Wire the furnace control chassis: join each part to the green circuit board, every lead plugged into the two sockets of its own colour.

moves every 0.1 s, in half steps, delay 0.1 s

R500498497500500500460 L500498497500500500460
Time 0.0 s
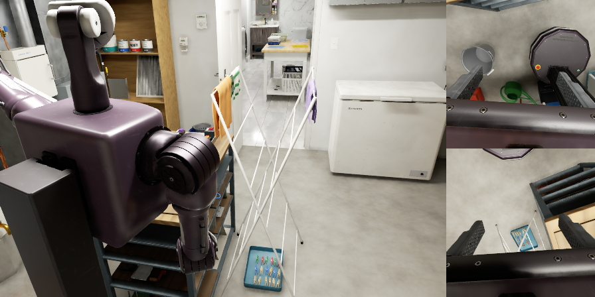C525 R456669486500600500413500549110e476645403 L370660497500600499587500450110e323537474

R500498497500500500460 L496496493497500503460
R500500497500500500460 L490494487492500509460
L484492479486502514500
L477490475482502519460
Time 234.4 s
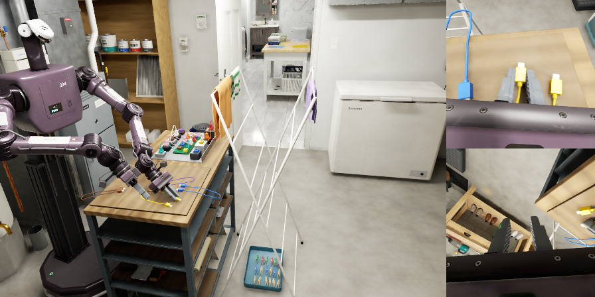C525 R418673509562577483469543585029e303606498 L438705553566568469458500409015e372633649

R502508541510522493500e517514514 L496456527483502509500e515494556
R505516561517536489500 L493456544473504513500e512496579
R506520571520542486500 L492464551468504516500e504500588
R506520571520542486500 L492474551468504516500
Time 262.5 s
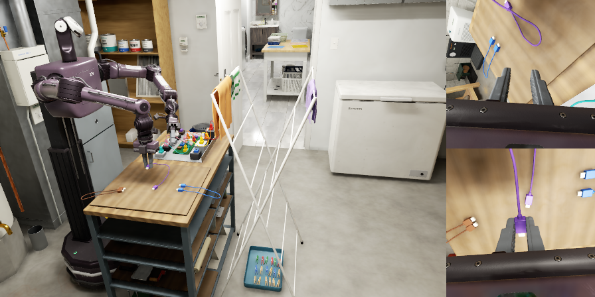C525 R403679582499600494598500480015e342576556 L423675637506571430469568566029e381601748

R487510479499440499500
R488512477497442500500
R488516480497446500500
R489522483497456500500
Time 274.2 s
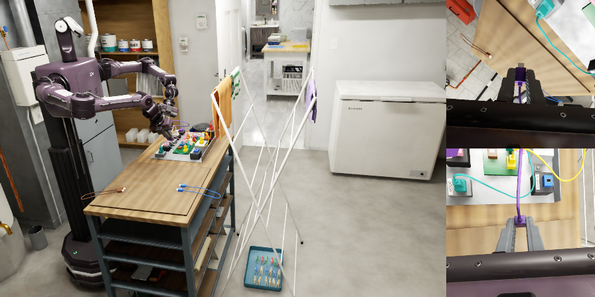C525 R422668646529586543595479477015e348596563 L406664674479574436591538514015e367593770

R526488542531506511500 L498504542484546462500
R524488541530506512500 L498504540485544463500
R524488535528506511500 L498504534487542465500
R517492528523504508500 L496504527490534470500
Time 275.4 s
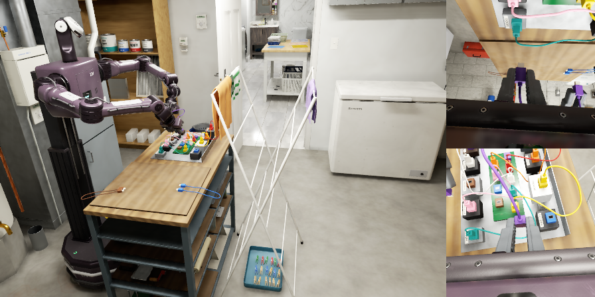C525 R431665658522573565595500468015e352603570 L406666685479573435595500469015e361591775

B501524504
L499500507 B501533507
B501541509
B501547509
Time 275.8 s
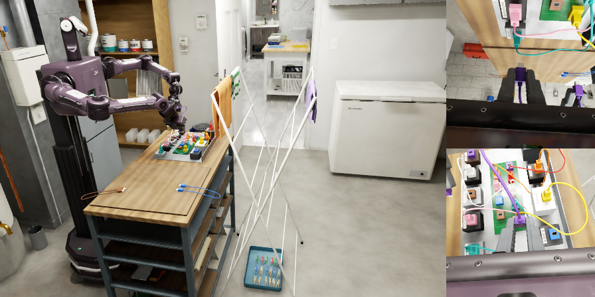C525 R434665672521573565595500470015e356603580 L409666698480573435596500470015e362591785

B501551510
B502554510
B502554511
B502552510
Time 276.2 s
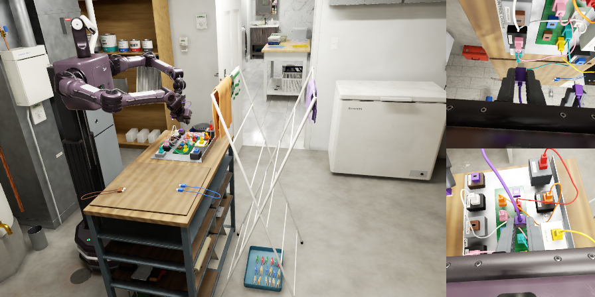C525 R439665701519573566596500473015e366602611 L413665727482573434596500474015e365591815

B501549510
B501544509
B501537507
B501529506
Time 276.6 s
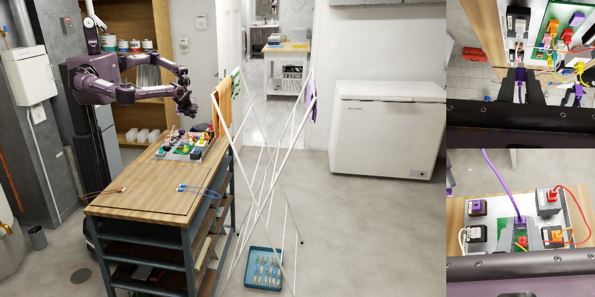C525 R444666724516573566597500476015e372602629 L418666749483573433597500476015e366591832

B501521504
B501511502
hold
hold
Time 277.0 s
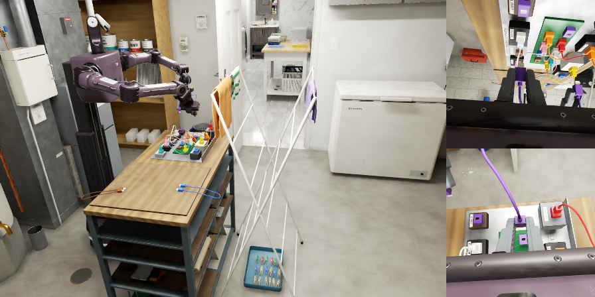C525 R446665732516573566597500477015e375602639 L419666757484573433597500477015e367591843

hold
hold
hold
hold
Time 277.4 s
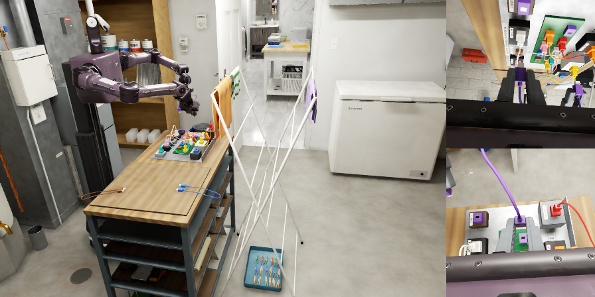C525 R445665731516573567597500477015e375603639 L418666756484573434597500477015e367591842

hold
hold
hold
hold
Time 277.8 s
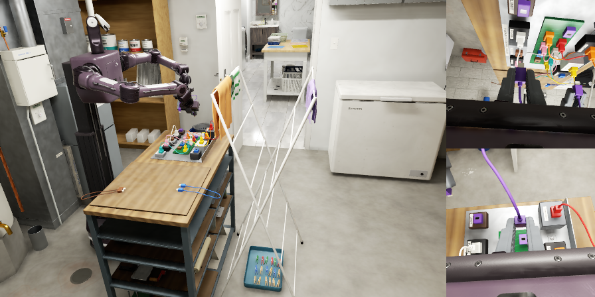C525 R446665732516573567597500477015e375602639 L419666757484573434597500477015e367591843

hold
hold
hold
R496516496 L497512497
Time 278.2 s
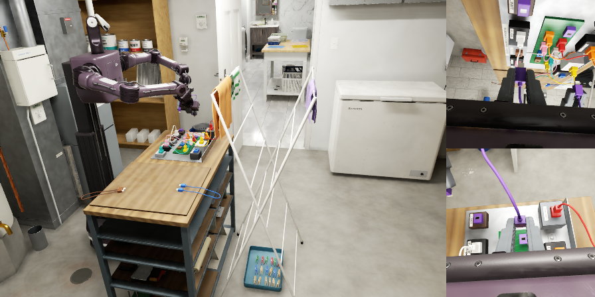C525 R446665732516573567597500477015e375602639 L419666757484573434597500477015e367591843

R494536494 L494528494
R493554493 L493542493
R494562492 L494550494
R494564494503500500500 L496554496499500499500
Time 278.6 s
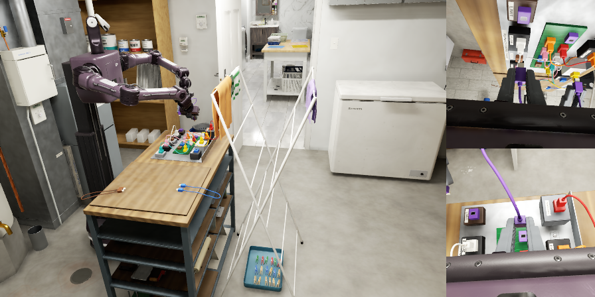C525 R445676731516573567597500477015e374607640 L418674756484573434597500477015e369594841

R494560494 L496552496499502499500
R496548496 L496542496
R496532496 L496530496
R496516499 L497514497
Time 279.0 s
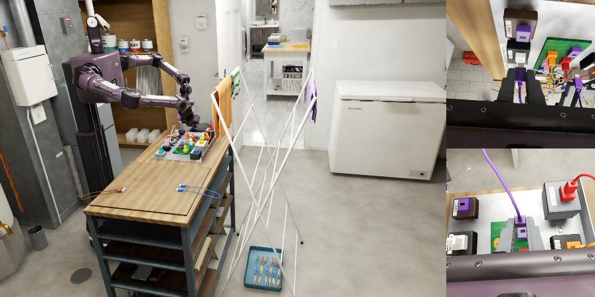C525 R445687730516572567597501477015e374612642 L418683755484573433597500476015e371597839

hold
L497498500
hold
hold
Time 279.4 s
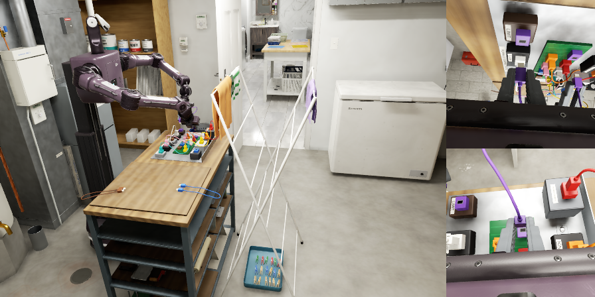C525 R445688730516572567597500477015e374613643 L418685756484573433597500476015e371597839

hold
R499496499
hold
R497496500 L497496500
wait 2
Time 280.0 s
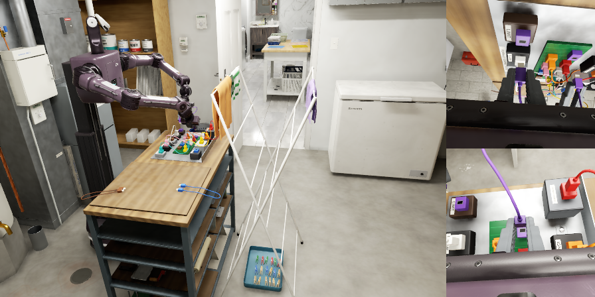C525 R445688730516572567597500477015e374613643 L418685756484573433597500476015e371597839

L497498497
R497504497 L497504497
R497514497 L497514497
R497524497 L497524497
R497528497 L499528496501498499500
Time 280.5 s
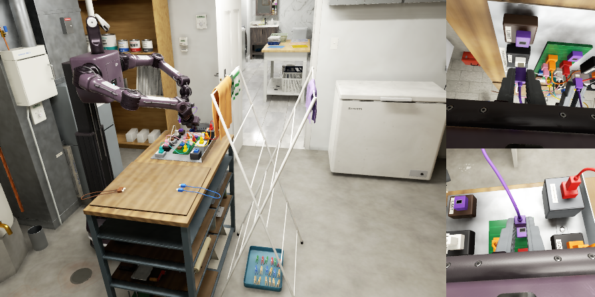C525 R445689730516572567597500477015e374613643 L418686756484573433597500476015e371598839

R497528497499500499500 L497528494
R497524497 L497526497
R496520499 L497520500
R496516499 L497514500
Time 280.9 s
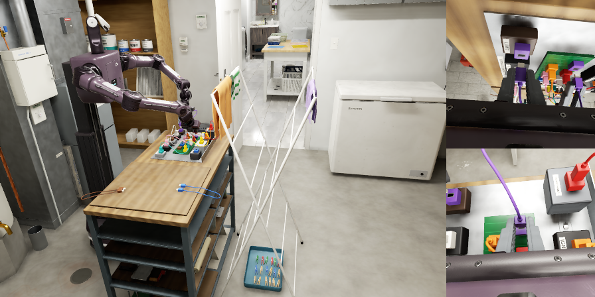C525 R445696730516573567597500477015e374616646 L418693755485573433597500477015e373601837

R499512499 L497512497
R499508499 L497512497
R497508497 L499510499
R496510499 L497510497
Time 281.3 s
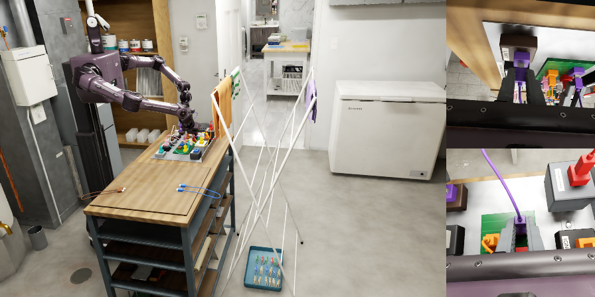C525 R445699730516572567597500477015e374617647 L418696755485573433597499477015e373602836

R496510499 L497510497
hold
hold
hold
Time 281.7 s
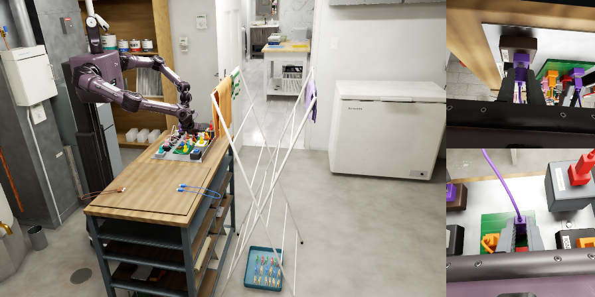C525 R445699730516572567597499477015e374617647 L418696755485573433597499477015e374602836

hold
R497506497503500500500 L496516496500500500500
L496524496
R497506497503500500500 L496528493
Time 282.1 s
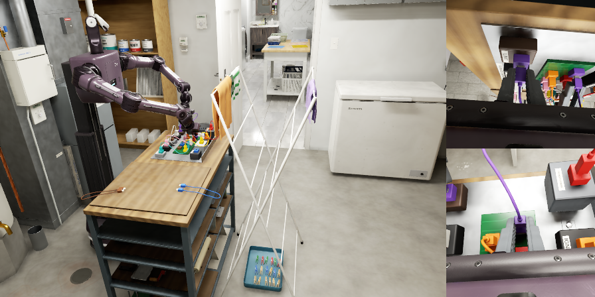C525 R445699730517571569597500477015e373618647 L418697755485572432597499477015e374603835

R499506499500500500500 L494528492
R497514500497500503500 L496528493504500499500
R497524503494500503500 L496526493
R499530504 L496516496503500500500
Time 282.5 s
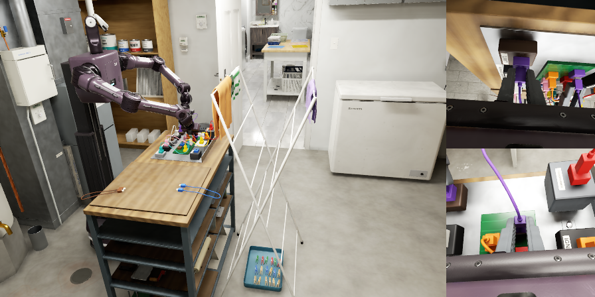C525 R445700730517571569597499477015e373618648 L418697755485571431597499477015e374603835

R499534504494500503500 L497504497501500501500
L497502497
L496502496500500500500
R497514500500502500500
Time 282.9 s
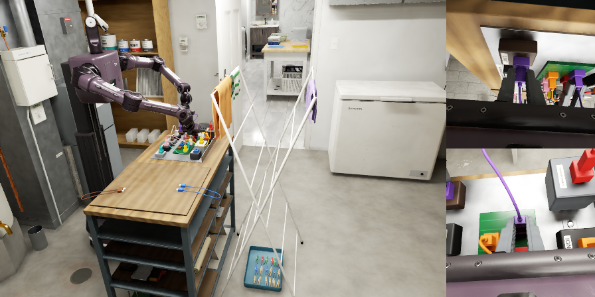C525 R445701730516572567597500477015e374618650 L418697755484571432597499477015e374603835

R497502497503502500500
R497500497504500499500
L497502497
hold
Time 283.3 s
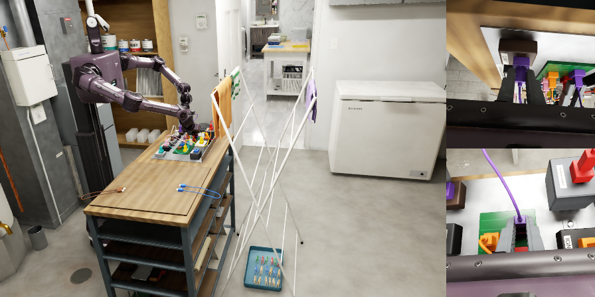C525 R445701730516572568597500478015e374618648 L418697755484571431597499477015e374603836

hold
R496496499 L497498497500500500500
R497494497 L497496500
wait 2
R497496497 L497498500
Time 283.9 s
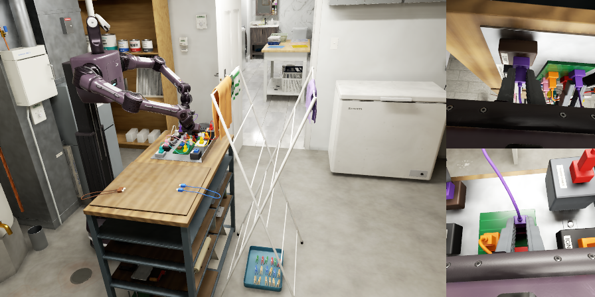C525 R445701730516572568597500478015e374618648 L418697755484571431597499477015e373603836

R497500497504502499514 L497500497500500500514
hold
hold
hold
L499500499
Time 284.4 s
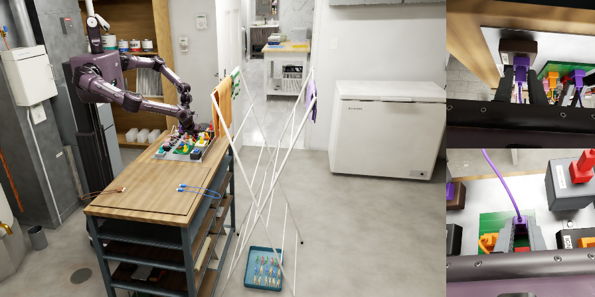C525 R445700730516572568597500477026e373618648 L418698755484571431597499477028e374603836

hold
R494500497 L497496500
R493486493 L499484504
R493468490 L500468508
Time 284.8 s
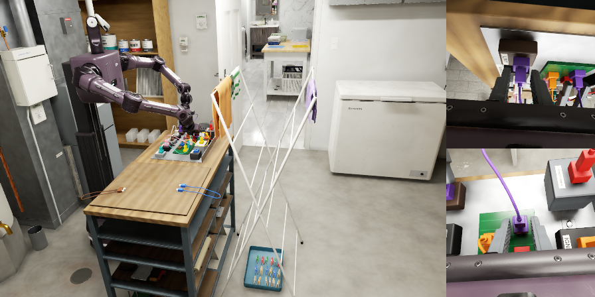C525 R445700730516571568597500477029e373618647 L418698755484571431597499477029e374603836

R493444490 L500448508
R494426492 L500432506
R496416493 L497424503
R496414496 L497422503
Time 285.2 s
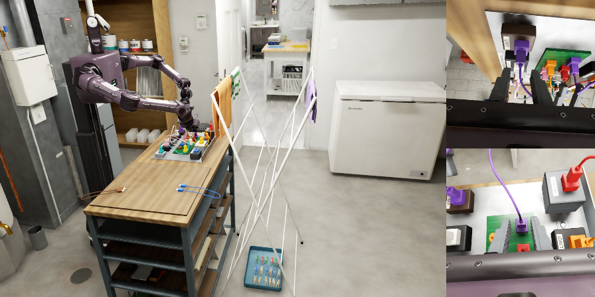C525 R444690728517571569597500477029e373613640 L418687757484571431597499477029e371599839

R497412497 L499420501
R497414497 L497424500
R497428497 L499436499
R496448499 L497452497e501482501
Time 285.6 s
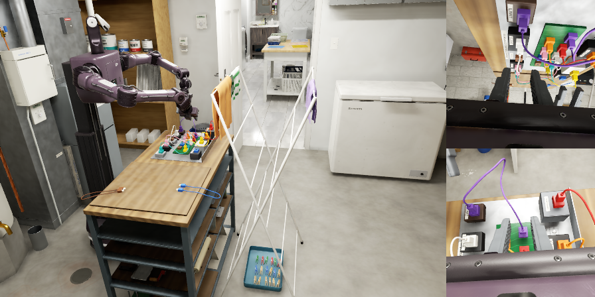C525 R444671727517571569597500477029e373605635 L418670758484571431597499477029e366593843

R499472499 L499472499
hold
R497498500
hold
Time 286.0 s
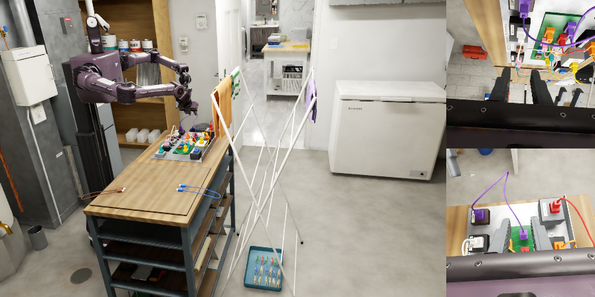C525 R444664727516571569597500477029e373602634 L418664758484571431597499477029e366591843

hold
B501495497
L496498499 B502487491
B504477484
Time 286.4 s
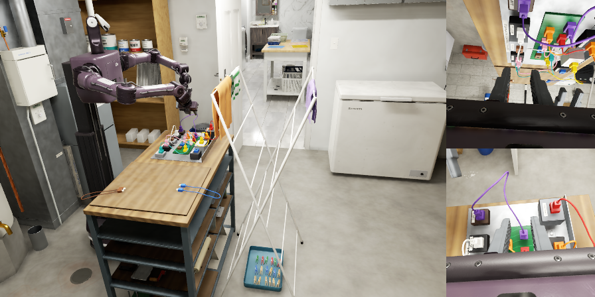C525 R444664727517571569597500476029e373602633 L418664757484571431597499476029e366591842

B505468477
L497498489 B507459471
B507452466
B508445462
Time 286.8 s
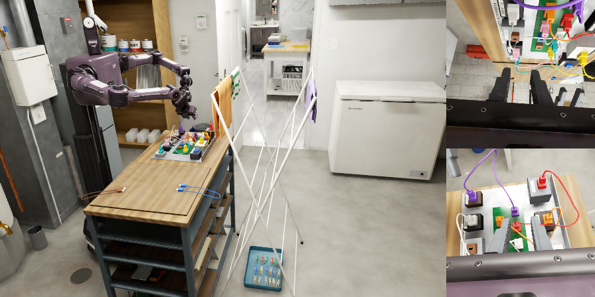C525 R444664704521571567595500470029e366602615 L420664735479571432595499470029e374591824

B508441458
B509437455
B509435453
B509433452
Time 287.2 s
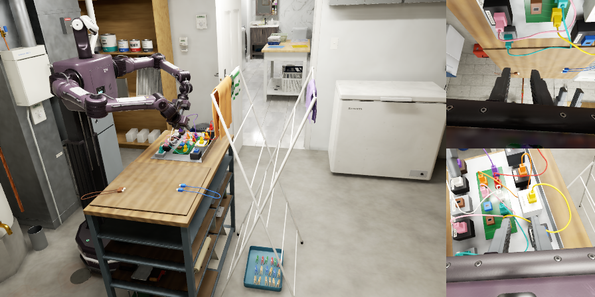C525 R437664653531571564590500457029e345602572 L419664688470571436590499456029e386591778

B509433453
B510434454
R486494494 B509437456
B508442458
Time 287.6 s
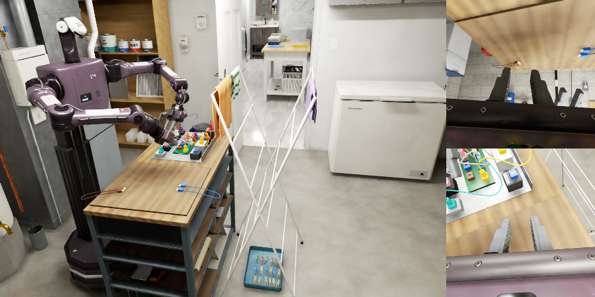C525 R427664610538571559584500446029e326602545 L413664647462571441584500445029e390591746

B507447462
B507454467
B506462473
B505470478
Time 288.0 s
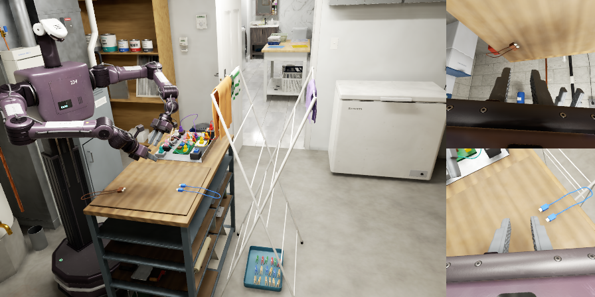C525 R410664572545571555577500436029e304602519 L400664610455571446577499436029e391591712

B503479484
B502488491
hold
hold
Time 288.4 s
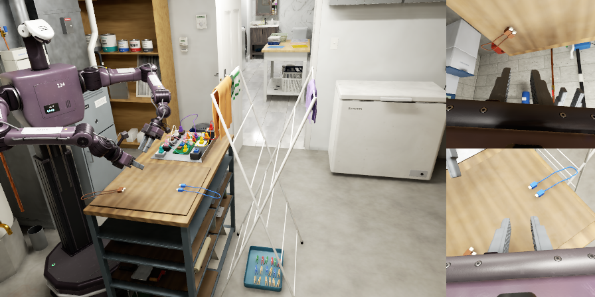C525 R401663555548570552573500432029e294602509 L393663594453571448573499432029e390591696

hold
hold
hold
hold
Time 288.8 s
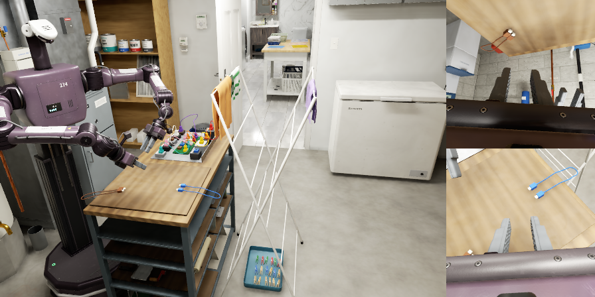C525 R403664557548571552574500432029e295602510 L395664596452571448573499432029e391591696

hold
hold
hold
hold
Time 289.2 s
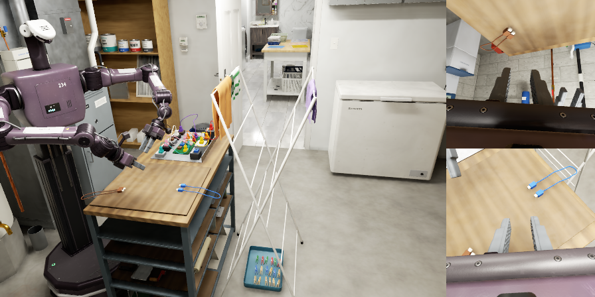C525 R402664556548571552574500432029e294602510 L394664595452571448573499432029e391591696

R494486500506512506500 L504494499507492501500
R491476497511526514500 L513490493517484503500
R491474497517536522500 L520494491526476505500
R490478499520544525500 L527502493528470508500
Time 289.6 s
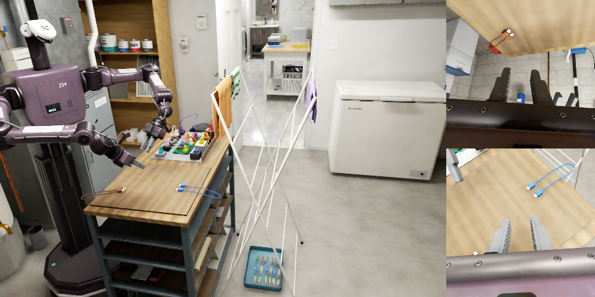C525 R402661556549572550564509424029e293602509 L397663595455574450579506439029e392590693

R492480500523548525500 L530508493530466507500
R492482500524550524500 L530510493528466505500
R491482497523550522500 L530510493527466504500
R490484499523550522500 L530510493527464504500
